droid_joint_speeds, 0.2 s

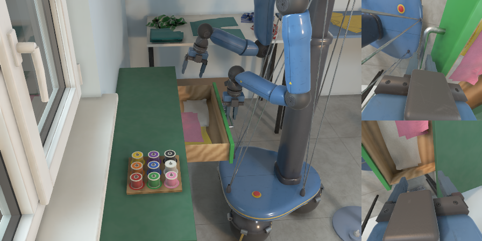R joints -8 -13 130 -2 -102 -83, 394 -182 816, 27 0 -96, 96 -1 27, 81. L joints -53 -21 114 -3 -92 143, 227 37 688, 5 1 -100, 100 0 5, 23. Torso joints 618. Base. Camera 565 1553 1682, -5 -83 -55, -100 7 0

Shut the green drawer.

[0.00, 0.00, 0.00, 0.00, 0.00, 0.00, 0.14, 0.01, 0.00, -0.15, 0.00, 0.15, 0.00, 0.76, 0.000, 0.000, 0.000, 0.00]
